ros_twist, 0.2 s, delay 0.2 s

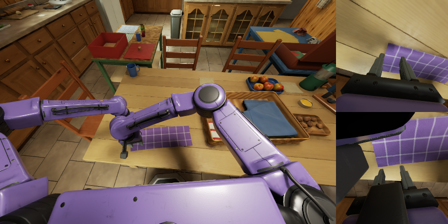R 337 154 83, 3 -6 -100, 13 -99 6, 44. L 435 194 78, -5 -5 -100, 14 -99 4, 44. Base. Camera 122 -4 684, 57 -4 -82, -6 -100 0

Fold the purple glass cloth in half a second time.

right_twist: {linear: {x: -0.001, y: 0.024, z: -0.011}, angular: {x: -0.01, y: 0.00, z: -0.04}}
right_gripper: {position: 0.044}
left_twist: {linear: {x: 0.003, y: 0.001, z: -0.005}, angular: {x: -0.01, y: 0.00, z: -0.04}}
left_gripper: {position: 0.044}
cmd_vel: {linear: {x: 0.000, y: 0.000}, angular: {z: 0.00}}
